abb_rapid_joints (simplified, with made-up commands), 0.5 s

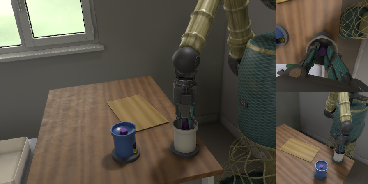R joints 160 -12 39 107 -5 -50 150, 553 175 963, 0 -1 -100, -96 29 0, 26. Torso joints 461. Camera 860 928 1451, -17 -90 -41, -97 21 -7
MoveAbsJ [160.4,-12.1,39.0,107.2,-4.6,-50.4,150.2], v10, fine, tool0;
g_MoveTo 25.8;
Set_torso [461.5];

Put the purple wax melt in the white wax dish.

MoveAbsJ [160.1,-12.3,38.8,107.5,-4.7,-49.7,150.2], v10, fine, tool0;
g_MoveTo 24.6;
